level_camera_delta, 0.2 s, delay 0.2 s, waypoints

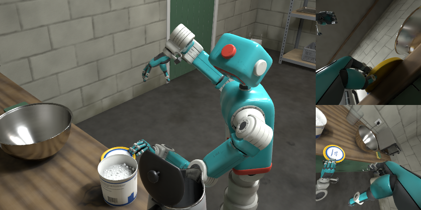R -8 439 942, -1 100 0, -100 -1 4, 63, tips 10 -8 81, 14 69 82, 3 70 83, -8 70 80, -19 69 68. L -100 676 862, -79 3 -61, 2 100 2, 0, tips 10 -25 82, 13 -35 83, 3 -36 82, -8 -36 81, -18 -30 72. Camera 1585, 0 49 87, 100 1 0

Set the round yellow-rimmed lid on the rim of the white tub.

R500500500500500500500 L500393498497486504499t501481491i499517492m500506498r500505497l500500500
